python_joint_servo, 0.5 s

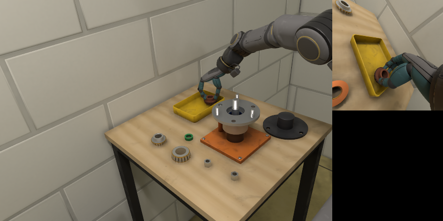R joints 1 50 -24 67 59 50 -74, 641 -75 34, 0 0 -100, 89 46 0, 24, tips 13 21 104, 20 57 105, 5 58 105. Torso joints 448. Base. Camera 67 562 504, 69 -52 -51, -65 -75 -12
arm.servo_j([0.023, 0.869, -0.418, 1.171, 1.027, 0.871, -1.294])
arm.gripper.move(0.024)
arm.move_thumb(0.013, 0.021, 0.104)
arm.move_index(0.020, 0.057, 0.105)
arm.move_middle(0.005, 0.058, 0.105)
torso.move(0.448)
base.move(0.000, 0.000, 0.000)

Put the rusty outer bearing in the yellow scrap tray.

arm.servo_j([0.026, 0.875, -0.410, 1.181, 1.034, 0.857, -1.308])
arm.gripper.move(0.031)
arm.move_thumb(0.013, 0.018, 0.104)
arm.move_index(0.020, 0.060, 0.105)
arm.move_middle(0.005, 0.062, 0.105)
